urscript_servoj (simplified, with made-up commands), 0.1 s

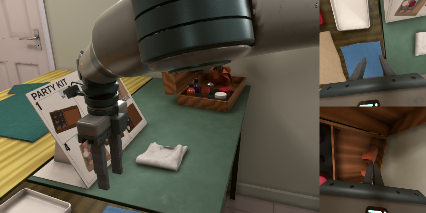R joints 60 71 -74 88 56 -87 23, 542 -689 124, -3 -44 -90, -6 -89 44, 4. L joints 99 59 -118 104 89 -69 46, 568 393 152, 0 0 -100, 2 -100 0, 50. Torso joints 794. Base. Camera 241 854 558, 37 -84 -39, -92 -39 -3
right: servoj([1.0524, 1.2425, -1.2840, 1.5325, 0.9816, -1.5254, 0.4032])
right: rq_move(248)
left: servoj([1.7294, 1.0215, -2.0645, 1.8172, 1.5609, -1.2047, 0.7986])
left: rq_move(155)
set_torso([0.794])
set_base([0.000, 0.000, 0.0000])

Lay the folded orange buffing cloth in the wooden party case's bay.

right: servoj([1.0057, 1.1909, -1.3022, 1.5614, 0.9651, -1.5083, 0.4985])
right: rq_move(255)
set_base([0.000, 0.000, 0.0001])
